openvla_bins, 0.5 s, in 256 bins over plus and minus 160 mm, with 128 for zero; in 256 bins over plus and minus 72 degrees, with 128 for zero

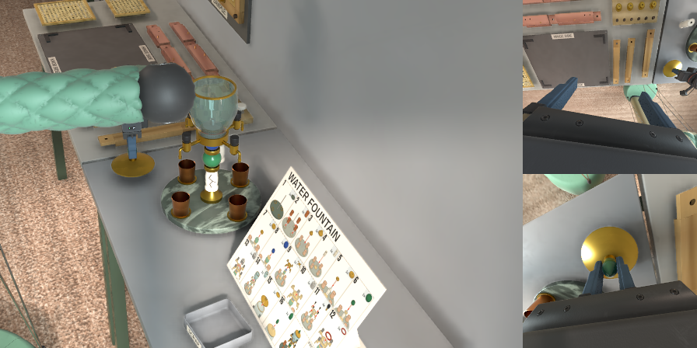R -347 -63 1954, -5 81 58, -24 -58 78, 24. L -382 -632 2055, -5 81 58, 11 59 -80, 110. Base. Camera 1185, 5 -81 -58

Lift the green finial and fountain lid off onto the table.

126 142 139 128 128 128 0 128 128 128 128 128 128 255 128 128 128
